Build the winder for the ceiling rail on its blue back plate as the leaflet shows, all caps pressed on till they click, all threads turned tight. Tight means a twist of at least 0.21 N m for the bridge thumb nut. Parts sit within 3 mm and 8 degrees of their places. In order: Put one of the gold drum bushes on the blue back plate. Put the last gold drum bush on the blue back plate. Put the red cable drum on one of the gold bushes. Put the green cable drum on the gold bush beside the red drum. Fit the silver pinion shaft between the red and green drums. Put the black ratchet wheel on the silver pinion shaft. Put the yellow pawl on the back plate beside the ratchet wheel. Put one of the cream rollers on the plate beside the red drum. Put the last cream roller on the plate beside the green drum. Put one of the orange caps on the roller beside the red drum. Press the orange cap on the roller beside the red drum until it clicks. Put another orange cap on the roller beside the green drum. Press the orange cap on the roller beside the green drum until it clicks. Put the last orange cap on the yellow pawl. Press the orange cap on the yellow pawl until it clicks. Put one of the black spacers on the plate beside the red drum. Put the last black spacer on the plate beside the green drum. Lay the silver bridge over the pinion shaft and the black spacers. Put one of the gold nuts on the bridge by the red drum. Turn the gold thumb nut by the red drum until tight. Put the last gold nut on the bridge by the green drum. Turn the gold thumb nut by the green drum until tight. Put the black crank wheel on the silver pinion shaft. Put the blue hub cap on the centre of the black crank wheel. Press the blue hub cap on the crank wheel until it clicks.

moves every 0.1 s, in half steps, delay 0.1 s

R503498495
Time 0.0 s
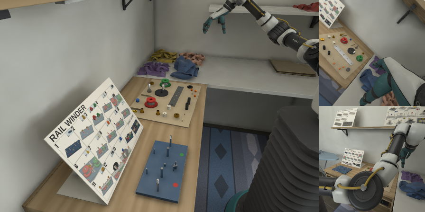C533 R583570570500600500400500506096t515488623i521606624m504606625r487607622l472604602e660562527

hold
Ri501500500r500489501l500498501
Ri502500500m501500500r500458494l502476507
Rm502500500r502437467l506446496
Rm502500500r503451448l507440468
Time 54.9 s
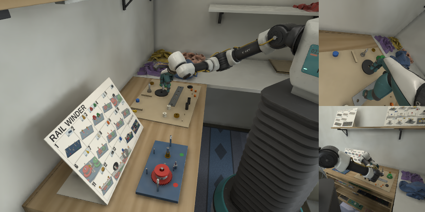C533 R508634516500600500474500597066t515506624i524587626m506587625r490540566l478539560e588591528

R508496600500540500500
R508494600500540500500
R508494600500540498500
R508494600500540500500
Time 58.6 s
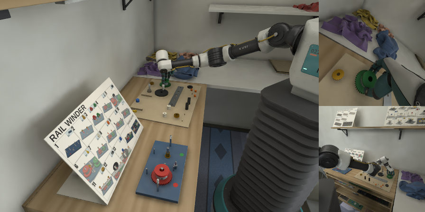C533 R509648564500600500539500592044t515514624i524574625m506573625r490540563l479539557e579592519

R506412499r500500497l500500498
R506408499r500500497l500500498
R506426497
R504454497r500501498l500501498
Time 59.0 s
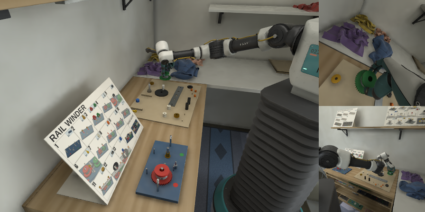C533 R509631564500600501539499592044t515515624i524574625m506573625r491540559l479540554e581580529

R504476497
hold
Rr499501499l500501499
hold
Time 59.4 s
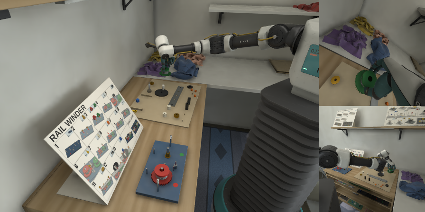C533 R509628564500600500539500592043t515515624i524574625m506573625r490542557l478541552e581578530

hold
Rr500501499
R508494499
hold
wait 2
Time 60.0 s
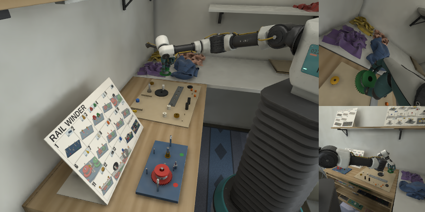C533 R509627565500600500539500592043t515515624i524574625m506573625r490542556l478541551e582577531

B500501501
B501507511
B502517528
B502526543
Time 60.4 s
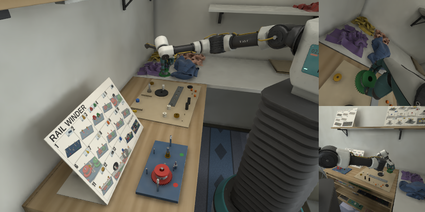C533 R505628557500600500536500593043t515515624i524574625m506573625r490542556l478541551e579577525

R510488488 B502531550
B503529547
B502521534
B501509516
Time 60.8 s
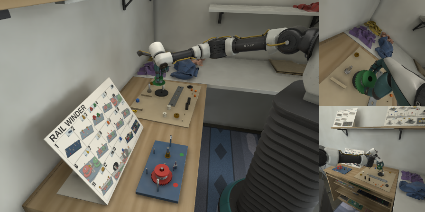C533 R497626522500600501523499597043t515515624i524574625m506573625r490542556l478541551e574576503

hold
hold
hold
Rm500485496r500501499
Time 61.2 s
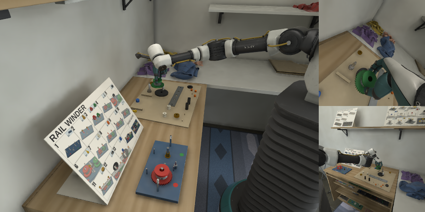C533 R496628524500600500523500597043t515515624i524574625m506573625r490542556l478541551e573577502

hold
hold
hold
hold
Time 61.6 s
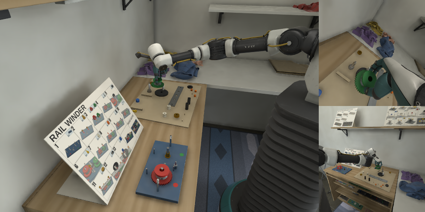C533 R496627523500600501522500597043t515515624i524574625m506573625r490543556l478541551e573576502

hold
hold
R508494476500492500500
R509492452500482500500
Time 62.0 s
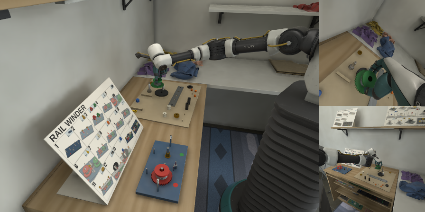C533 R496628522500600500522500598043t515515624i524574625m506573625r490543556l478541551e573576502

R510492423500472500500
R512494402500466500500e501446518
R516496389500462500500e501484508
R516496389500460498500e508556490
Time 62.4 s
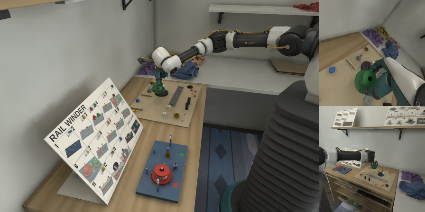C533 R498627502500600501497499600043t515515624i524574625m506573625r490543556l478541551e574566507

R512498390498460498500
R510498388498460500500
R510496388500460500500
R512496386500460500500
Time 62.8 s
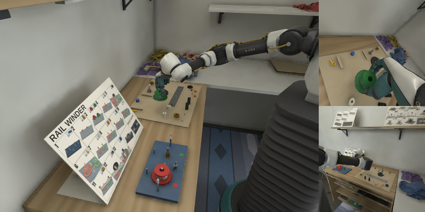C533 R500627480500600501469499595043t515515624i524574625m506573625r490543556l478541551e577589498

R512498386500460500500
R510498386500460500500
R510498388500462500500
R510498388500462500500
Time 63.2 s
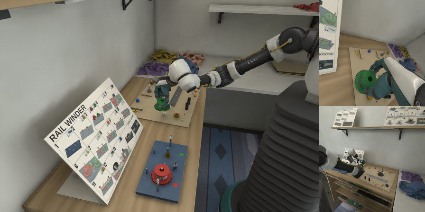C533 R502627456500600501443500582043t515515624i524574625m506573625r490543556l478541551e579609477

R510498388500460500500
R510496390500460500500
R510496390500460500500
R510498390500460500500
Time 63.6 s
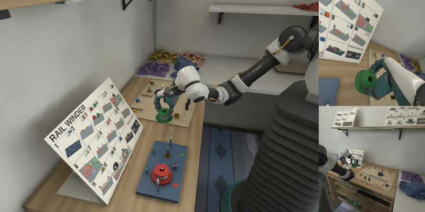C533 R504627433501600501422500562043t515515624i524574625m506573625r490543556l478541551e582618455

R512498388498460500500
R512496390498460500500
R511496392500462500500
R510496399500464500500
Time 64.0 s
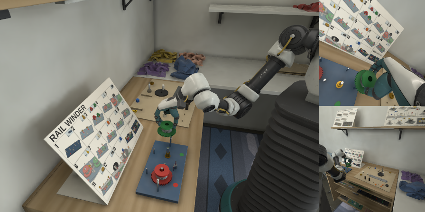C533 R506628409501600501407500538043t515515624i524574625m506573625r490543556l478541551e587620435

R509496419498470500500
R508496446498480500500
R505496473498490500500
hold
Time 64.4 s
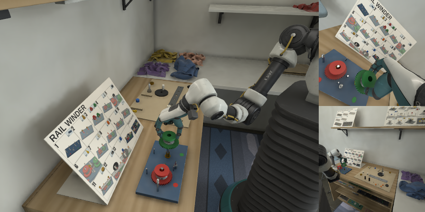C533 R507628397501600501403501522043t515515624i524574625m506573625r490543556l478541551e590619426

hold
hold
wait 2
R500496500
hold
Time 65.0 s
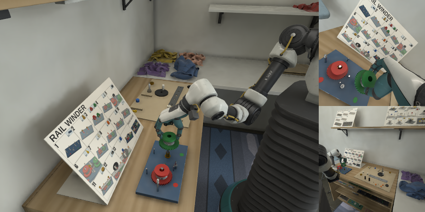C533 R507628397501600501403501522043t515515624i524574625m506573625r490543556l478541551e590619426

hold
hold
R502506502
R502516502502500500500
R501520504
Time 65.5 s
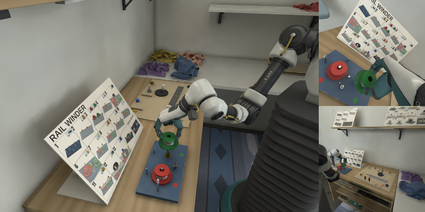C533 R506628397501600501403501522043t515515624i524574625m506573625r490543556l478541551e590619427

R500516502
R502508502
hold
hold
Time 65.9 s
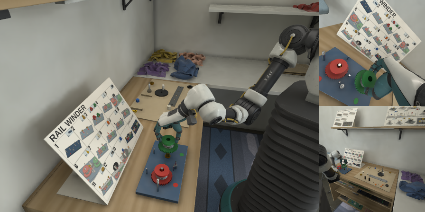C533 R506633397501600501403501522043t515515624i524574625m506573625r490543556l478541551e591620428

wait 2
R502510500
R502524498
R502534500
R502532500500500502500
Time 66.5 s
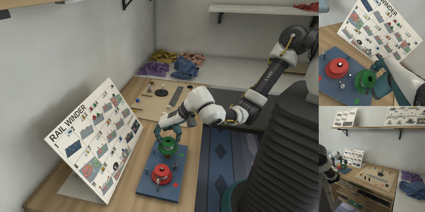C533 R506636397501600502403501522043t515515624i524574625m506573625r490543556l478541551e593621429

R504520499
R504506497
R502498500
hold
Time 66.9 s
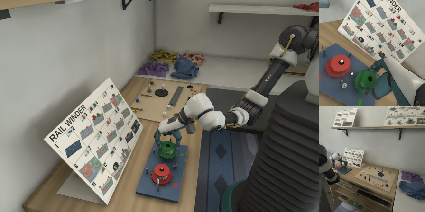C533 R506641397500600502402500522043t515515624i524574625m506573625r490543556l478541551e594622429

hold
R502496502
R502498502
hold
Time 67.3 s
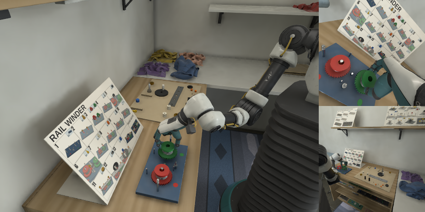C533 R506641397500600502402500522043t515515624i524574625m506573625r490543556l478541551e594622429

R504498499
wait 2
R504500497
R504502499
R502502500
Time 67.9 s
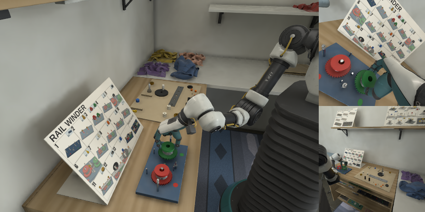C533 R506642397501600502402500522043t515515624i524574625m506573625r490543556l478541551e594622429

hold
R502496500
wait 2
R502510502
R502522502
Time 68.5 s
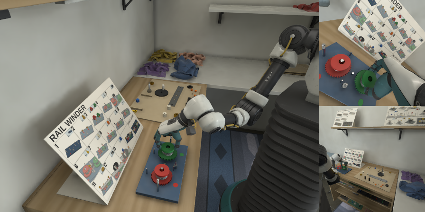C533 R506642397500600502402500522043t515515624i524574625m506573625r490543556l478541551e594623430

R504518501
hold
R502496498
hold
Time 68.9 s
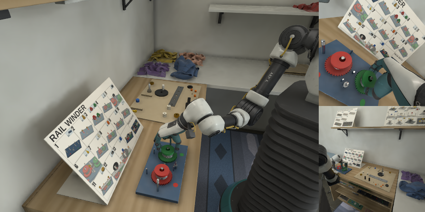C533 R506646397500600502403500522043t515515624i524574625m506573625r490543556l478541551e595623430

R502496500
Rt502524495i498487498m500489497
Rt501508499i499496499m500496499
Rt500499500i500501500m500501500
Rt500497500i500503500m500503500
Rt500496500i500505500m500505500
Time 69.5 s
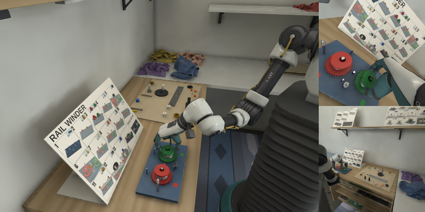C533 R506646397500600502402500522047t515513624i524576625m506574626r490543556l478541551e595623430

Rt500492500i500511500m500512500r500498504l500499502
Rt500495500i500508500m500509500l500498505
Rt500499500i500504500r500498507l500499504
Rr500500504
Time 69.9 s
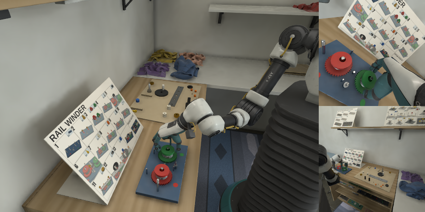C533 R506646397500600502402500522063t515506624i524585625m506585626r490541559l478540554e595623430

Rr500500502l501500502
R504494499t500501500r500500502
R504482499l500500502
R502468500r500500502l500500502
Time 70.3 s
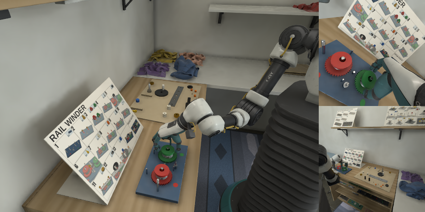C533 R506646397500600502403500522062t515508624i524585625m506585626r490541563l479540557e595623430

R502454500498500500500r500500502
R502446500t500505500i500495500m500495500l501499502
R502450500
R502464500500500502500t500505500i500495500m500495500
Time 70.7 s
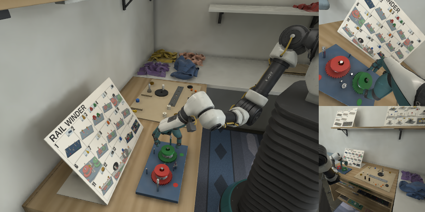C533 R506638397500600501403500522060t515509624i524584625m506584626r490541566l479539559e593622429

R504480499t500504500i500495500m500495500
Rt500504500
Ri500499500
R502496502t500512498i499494499m500494498r500500498l500501498
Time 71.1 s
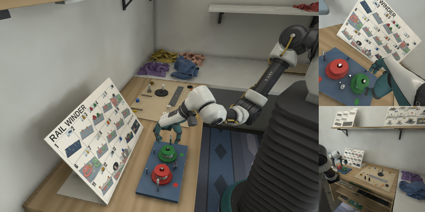C533 R506634397500600501403499522047t515515624i524577625m506577626r490541566l479539560e592621428

Rt500504500i500498500m500497499r500499500l500500499 B500500499
Rt500498500i500501500m500501500 B502497490
Rr500500501l500500501 B505492473
B509486456
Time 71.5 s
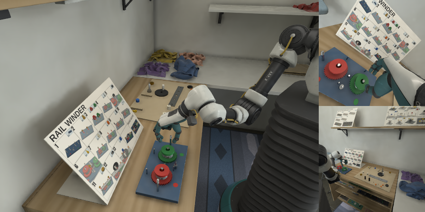C533 R505633401499600501403499524041t515519624i524576625m506575625r490540566l479539559e591621431

B511482445
B511481440
B511482442
B509485452
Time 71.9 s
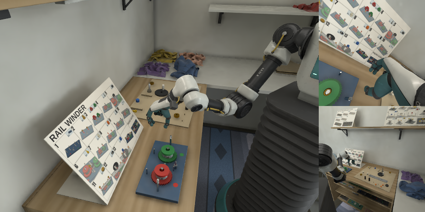C533 R496634427500600501407500538044t515517624i524577625m506576625r490540566l479539560e586621443

B506490467
B503495485
R505494495500500500500
hold
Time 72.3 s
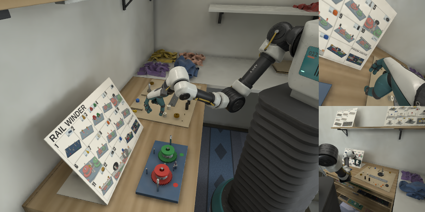C533 R493634446500600501412500547044t515517624i524577625m506576625r490540566l479539560e584621453

hold
hold
hold
hold
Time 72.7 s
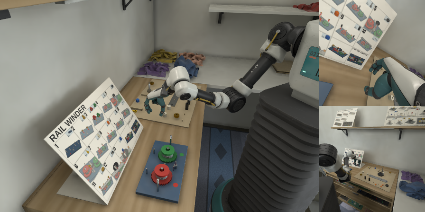C533 R493633445500600501412500547044t515517624i524577625m506576625r490540566l479539560e584621453

hold
hold
R500496522500504500500t500505500i500490500m500496500
R497496549500508500500
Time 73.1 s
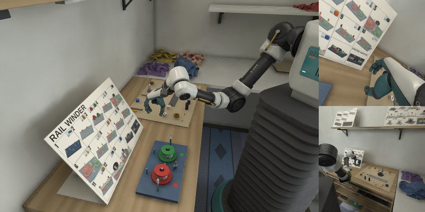C533 R493633447500600501412500548042t515518624i524574625m506575625r490540566l479539560e583621454

R492496581500514500500i500495500m500496500
R492496599500516500500t500504500i500498500m500496500
R490496612500518502500m500496500
R490496612500520502500t500503500m500496500
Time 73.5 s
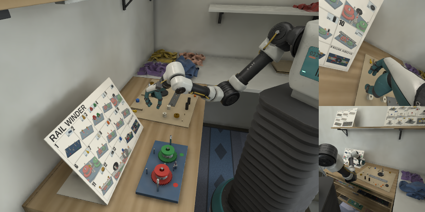C533 R490634466500600500418500557030t515524624i524568625m506569625r490540566l479539560e581619471

R490496612500520500500t500503500i500499500
R490496612500520500500t500506499i500496499m500498499r500500499l500500499
R490496614500520500500t500502500i500499500m501499500r499500500l500499500
R490494614500520500500t500508498i499496499m500496499r500500499l500500499
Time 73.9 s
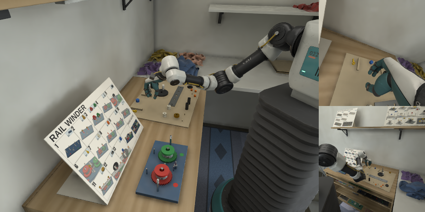C533 R488634487500600500426500567023t516528624i524565625m506567624r490540566l479539559e580615486

R490494614500520500500t500498501i500502501m500501501r500500501l500500501
R490496612500518502500t500506499i500497500m500498500r500500499l500500499
R490496614502518502500t499496501i501503501m500502501r500500501l500500501
R492496611502520502500i500502500
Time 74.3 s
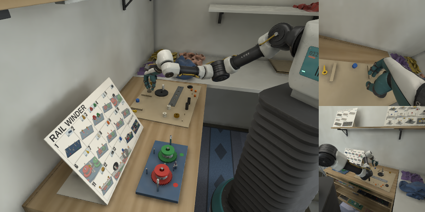C533 R485634514500600500437500578018t515531623i524564625m506565625r490540566l478539559e580603505

R490494610500520500500
R491496603500518500500
R494500580500514502500
R497504551502510502500
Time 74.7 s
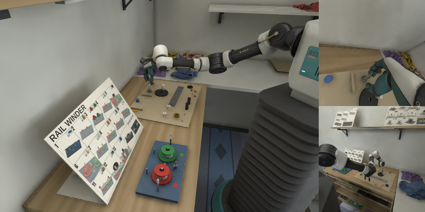C533 R483634534500600499447501585025t515527624i524567625m506567625r490540567l478539560e577597509

R500502524
hold
hold
hold
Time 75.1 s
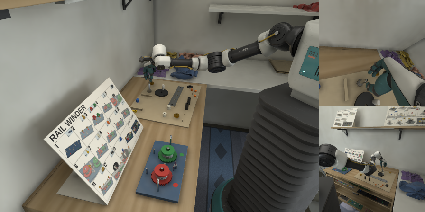C533 R482635539500600500450500587025t515527624i524567625m506567625r490540567l478539560e576596509

R504516497t501502500i500499500m500499500r500500499l501500499
R504534499t501507499i500497500m500497499r500500498l501500498
R504542499t500502500i500499500m500499500r500500499l501500500
R502534500t500505499i500498499m500497499r500500499l500500499
